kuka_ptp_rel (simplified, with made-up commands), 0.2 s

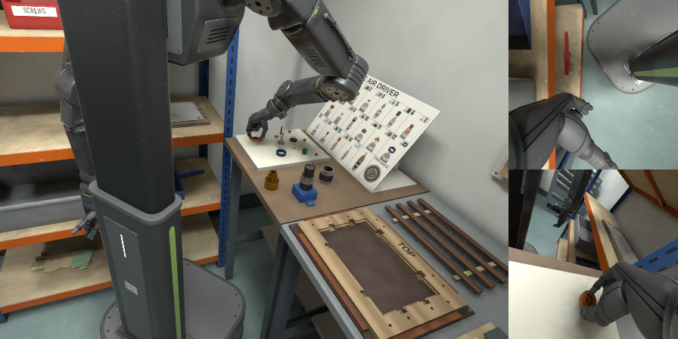R joints 46 30 -87 78 94 -48 -75, 400 -53 838, 0 0 -100, -29 96 0, 12, tips 13 22 104, 13 57 105, 6 37 56, -8 33 51, -17 33 46. L joints -25 9 -8 32 10 -25 10, -111 273 585, -81 -5 -58, -56 -18 81, 81, tips 13 10 103, 18 -89 104, 3 -90 105, -11 -90 102, -24 -88 86. Torso joints 887. Base. Camera -521 -512 1375, 75 37 -55, 49 -87 9

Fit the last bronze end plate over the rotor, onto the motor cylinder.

R: PTP_REL {A1 1.36, A2 4.81, A3 0.18, A4 7.61, A5 -1.32, A6 -0.89, A7 3.90}
R: GRIP(0.0)
R: SET_ring({ring_x 0.1, ring_y -0.1, ring_z -2.1})
R: SET_little({little_x 0.0, little_y 0.0, little_z -1.1})
